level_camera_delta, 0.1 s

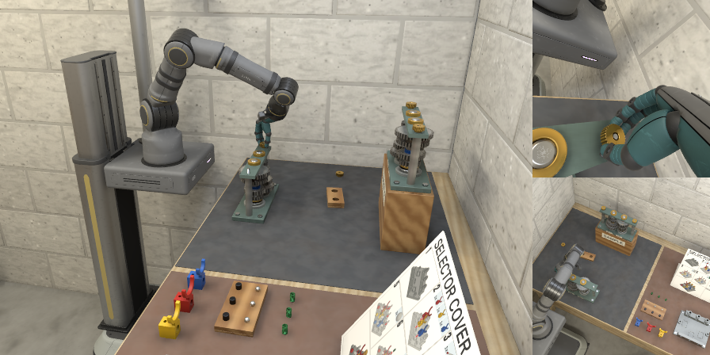R -7 492 1361, 0 100 0, -49 0 87, 20, tips 13 23 104, 19 56 105, 6 56 105. Base. Camera 1478, 0 41 91, 100 0 0

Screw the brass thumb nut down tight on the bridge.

R500500500500500500484t505538480i497480492m499480490 B500500500
